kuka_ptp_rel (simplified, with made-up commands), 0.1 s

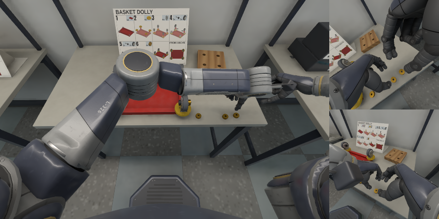R joints 80 51 -45 91 87 -98 -1, 424 -363 192, -10 57 -81, 99 17 -1, 30, tips 15 24 125, 24 69 125, 6 69 125, -10 40 66, -21 39 59. L joints -34 90 -98 50 64 -69 86, 442 -303 123, -12 -15 -98, -98 15 10, 40, tips 15 -19 125, 23 -74 125, 6 -74 126, -10 -40 66, -21 -39 59. Torso joints 551. Base. Head 0 57. Camera 103 -3 598, 54 0 -84, 0 -100 0

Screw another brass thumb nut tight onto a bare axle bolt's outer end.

R: PTP_REL {A1 0.11, A2 0.15, A3 -0.29, A4 -0.02, A5 0.16, A6 0.22, A7 0.04}
R: GRIP(29.4)
L: PTP_REL {A1 -1.61, A2 -1.53, A3 -1.56, A4 -1.89, A5 -1.26, A6 0.97, A7 -1.75}
